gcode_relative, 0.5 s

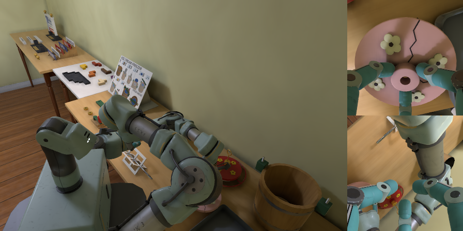R 225 195 338, 24 52 -82, 50 66 56, 23, tips 0 -20 147, 17 10 146, -17 10 147. L 467 123 87, -1 0 -100, 65 -76 -1, 33, tips 0 25 146, 21 -12 146, -21 -12 146. Base. Camera 226 -457 869, 15 82 -56, 99 -16 2

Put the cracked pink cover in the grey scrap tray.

T1 G91 G1 X0.0 Y0.0 Z0.0 A0.0 B0.0 C0.0 S24.0
T2 G91 G1 X32.4 Y-114.0 Z2.3 A0.1 B0.2 C-4.2 S17.0
T2 M100 (thumb) 0.0 -2.5 -0.4
T2 M100 (index) -2.4 1.5 -0.9
T2 M100 (middle) 3.6 1.6 -1.6
